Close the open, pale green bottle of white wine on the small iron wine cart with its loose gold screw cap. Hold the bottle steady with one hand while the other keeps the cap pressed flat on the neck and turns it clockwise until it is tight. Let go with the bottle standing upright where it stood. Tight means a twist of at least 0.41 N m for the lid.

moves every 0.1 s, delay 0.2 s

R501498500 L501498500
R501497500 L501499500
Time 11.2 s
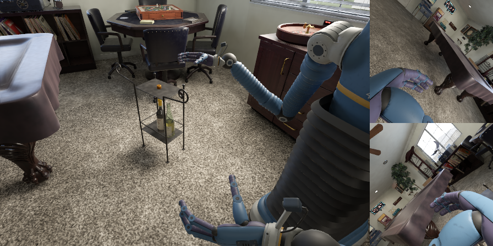C537 R505600516418495443443503582116t515473639i523611642m506611642r489611637e656678505 L514614322463511592589474539116t515527639i523389642m506389642r489389637e662654252

L501501500e500505503
Re497505501 L501504499e500509504
Re495507503 L501507499e499513504
R501497499e494509504 L501508499e498515503
Re492510505 L501510500e498517503
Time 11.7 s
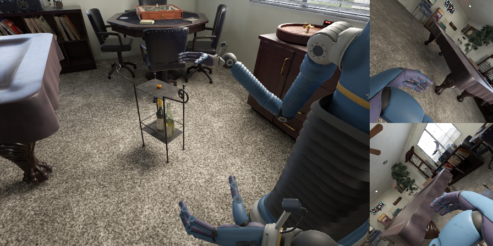C537 R505600516418495443443503582116t515473639i523611642m506611642r489611637e656679506 L514615322463511592588474539116t515527639i523389642m506389642r489389637e662655253

Re491511506 L501511500e498519503
Re490512507 L501513500e498521503
R502496500e489514509 L501515500e497523503
Re488515510 L502516500e497525503
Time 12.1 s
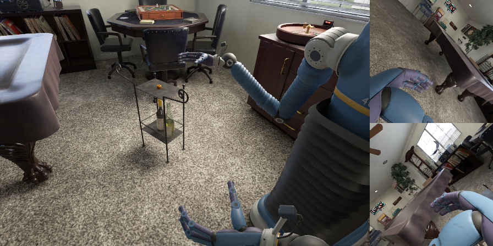C537 R505600516418495443443503582116t515473639i523611642m506611642r489611637e653683508 L513620322463511592588474539116t515527639i523389642m506389642r489389637e662662254

Re486516512 L502518500e497527503
Re486516513 L501518500501500500500e496528502
Re486516514 L501520499e496529502
Re485515514 L501520499500500500500e496529502
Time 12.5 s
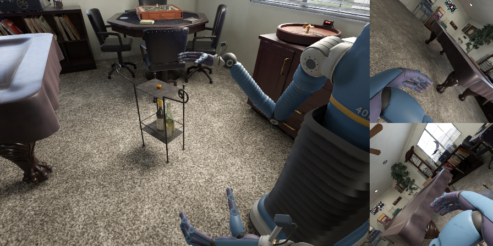C537 R505600516418495443443504582116t515473639i523611642m506611642r489611637e648689512 L514628322463511592588474539116t515527639i523389642m506389642r489389637e661673255

Re485514515 L501521500e496530503
Re485514515 L501521500e496530503
R501497500500500501500e485513515 L501521499e496530502
Re486513516 L501521499e496530502
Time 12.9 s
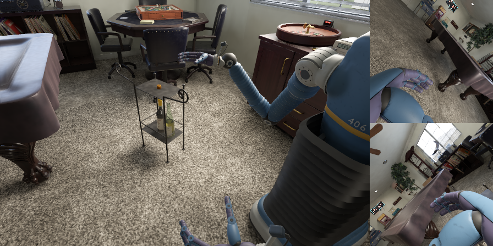C537 R505600516418495443443504582116t515473639i523611642m506611642r489611637e642695519 L514638322463511592588473539116t515527639i523389642m506389642r489389637e660685256

Re486512516 L501520500e496530502
Re486511516 L501519500e495530502
Re486511516 L501518500e495530502
Re486510516 L501518500e494530502
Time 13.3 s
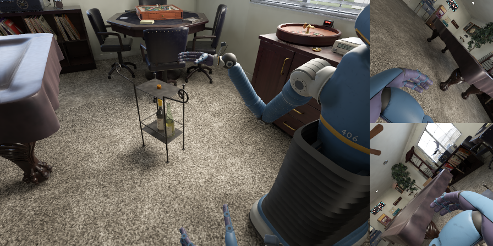C537 R505600516418495443443503582116t515473639i523611642m506611642r489611637e637700526 L514647322463511592588473539116t515527639i523389642m506389642r489389637e658698257

R502498499e487509516 L501516500e493529501
Re487508516 L501515499e493529501
R501498499e488507515 L501513499e492527501
Re490506513 L501511500e493523501
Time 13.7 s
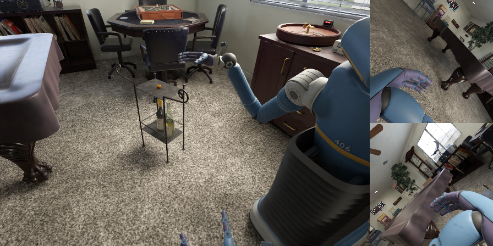C537 R505600516418495443443503582116t515473639i523611642m506611642r489611637e631704534 L514656322463511592588474539116t515527639i523389642m506389642r489389637e656710257

Re492505509 L501508500e495518501
Re494504506 L501507500e497515502
R501499499e496504504 L501506500e498512502
R501500499e497503503 L501504500500500501500e498510502
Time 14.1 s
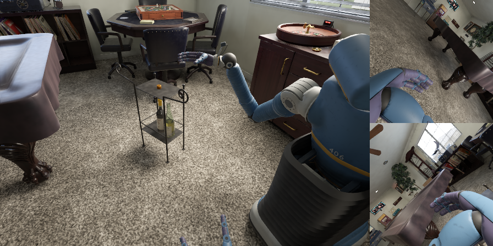C537 R505600516418495443443503582116t515473639i523611642m506611642r489611637e627706540 L514662322463511592588474539116t515527639i523389642m506389642r489389637e653720258

Le498507503
L501499500
hold
hold
